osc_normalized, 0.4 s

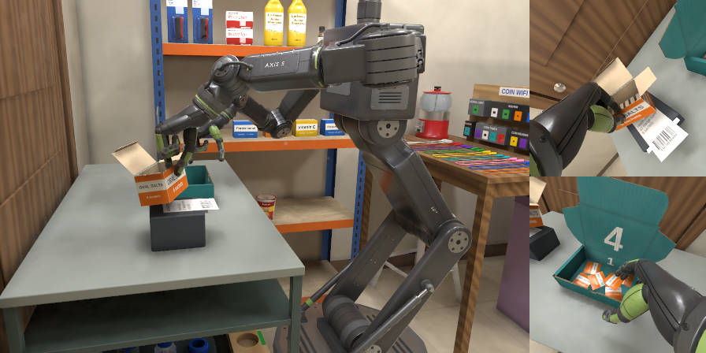R 464 -99 101, -1 44 -90, 100 -1 -1, 75, tips 15 2 124, 24 92 126, 7 92 125, -10 41 66, -21 40 59. L 567 270 159, 9 10 -99, -96 28 -6, 0, tips 17 -41 124, 18 -53 126, 6 -45 63, -10 -43 56, -22 -42 51. Base. Camera 593 1127 372, -24 -94 -26, -97 24 2

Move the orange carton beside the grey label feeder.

[-0.002, -0.001, 0.001, 0.000, 0.000, 0.000, -0.57, 0.000, 0.000, 0.000, 0.000, 0.000, 0.000, 0.000, 0.000, 0.000, 0.000, 0.000, 0.000, 0.000, 0.000, 0.000, 0.530, 0.147, -0.182, 0.013, -0.004, -0.091, 1.00, 0.000, 0.000, 0.000, 0.000, 0.000, 0.000, 0.000, 0.000, 0.000, 0.000, 0.000, 0.000, 0.000, 0.000, 0.000, 0.000, 0.000, 0.000]
